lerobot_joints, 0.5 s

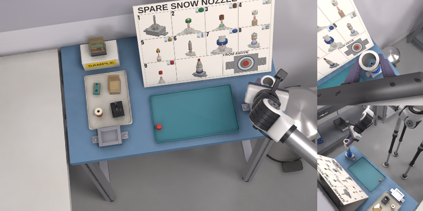R joints 93 106 -78 121 -110 71 67, 715 -277 1043, 59 -36 -72, -52 -85 0, 41. Torso joints 599. Camera 218 137 2465, 35 -6 -94, -28 -96 -4
{"j1.pos": 93.4, "j2.pos": 105.6, "j3.pos": -78.5, "j4.pos": 121.2, "j5.pos": -110.4, "j6.pos": 71.2, "j7.pos": 67.3, "grip.pos": 37, "t1.pos": 598.6}

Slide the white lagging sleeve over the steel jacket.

{"j1.pos": 92.9, "j2.pos": 101.1, "j3.pos": -85.9, "j4.pos": 123.9, "j5.pos": -119.6, "j6.pos": 68.9, "j7.pos": 71.4, "grip.pos": 32, "t1.pos": 599.1}
